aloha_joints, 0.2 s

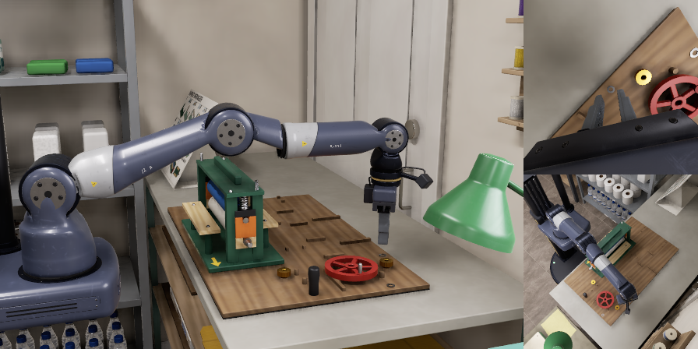R joints 8 78 11 0 91 22, 741 -94 938, 0 1 -100, -50 -86 0, 26. Torso joints 531. Base. Camera 111 -1284 1415, 28 93 -25, 96 -29 -1
[0.140, 1.369, 0.192, 0.007, 1.583, 0.387, 0.23, 0.531, 0.000, 0.000, 0.000]

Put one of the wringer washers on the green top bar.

[0.141, 1.379, 0.188, 0.007, 1.571, 0.382, 0.23, 0.532, 0.000, 0.000, 0.000]
